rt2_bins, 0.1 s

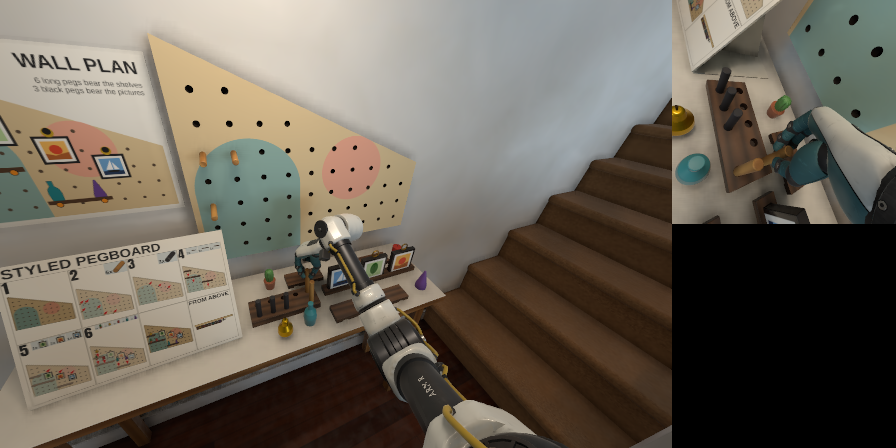R 603 -396 98, 0 0 -100, 87 50 0, 6, tips 15 35 124, 24 56 125, 6 56 125, -10 40 63, -21 40 56. Base. Head -40 26. Camera 124 -64 647, 63 -57 -52, -64 -77 8

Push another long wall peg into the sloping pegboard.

0 128 128 135 123 122 134 255 128 128 128 128 128 128 128 128 128 128 128 128 128 128 128 128 128 128 128 128
